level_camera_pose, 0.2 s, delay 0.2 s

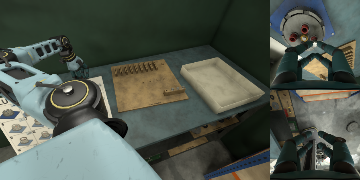R 462 361 -100, 0 100 0, 25 0 -97, 15, tips 19 -16 131, 19 15 131, -19 16 131, -19 -16 131. L -303 515 560, 20 98 6, 27 -11 96, 7, tips 18 11 131, 19 -12 130, -19 -5 128, -19 6 128. Base. Head 58 49. Camera 635, 0 75 66, 100 0 0
R615590225500600500525500403015t500500500i500500500m500500500r500500500 L424629390520598506527489596007t500500500i500500500m500500500r500500500 B500500500 E500500

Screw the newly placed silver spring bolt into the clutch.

L420629387513598483599488512000t501482492i500524488m500517490r500483491 E499500
